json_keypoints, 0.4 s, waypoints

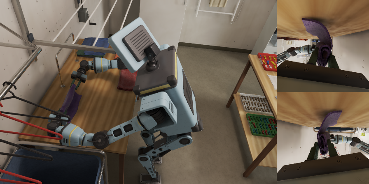R 681 -106 874, 13 96 -26, -97 6 -24, 29. L 679 130 866, 13 -95 -29, 97 6 24, 29. Base. Camera 127 1046 1994, 4 -73 -69, -99 -12 6
{"right": {"points": [665.8, -220.9, 904.7, 704.6, -107.6, 879.5, 657.5, -104.5, 867.7]}, "left": {"points": [663.6, 243.6, 900.4, 703.0, 131.2, 871.9, 655.8, 128.2, 860.1]}, "base": [0.0, 0.0, 0.000]}

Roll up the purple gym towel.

{"right": {"points": [663.7, -228.9, 911.7, 699.2, -112.5, 898.1, 656.9, -112.5, 874.4]}, "left": {"points": [661.8, 239.8, 907.6, 697.7, 124.1, 890.1, 655.2, 124.7, 866.4]}}
